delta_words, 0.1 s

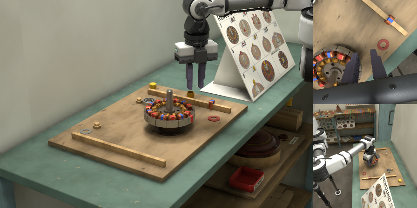R 108 535 1377, 0 100 1, 96 0 28, 22. Base. Camera 656, 0 40 92, 100 0 0

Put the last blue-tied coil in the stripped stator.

R right 18 down 13 away 19 cw 16
